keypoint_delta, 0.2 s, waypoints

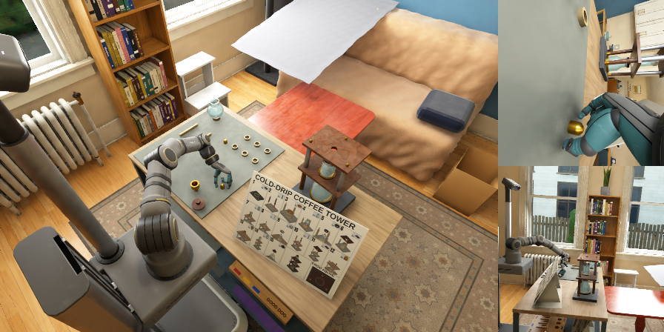R -129 1043 792, -10 81 -58, 99 1 -16, 26, tips 12 12 105, 13 66 106, 5 37 61. Base. Camera 1063, -1 75 66, 100 1 0

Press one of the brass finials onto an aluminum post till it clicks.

R501500500494500501503501500t500499500i500500500m500500501 B501500500
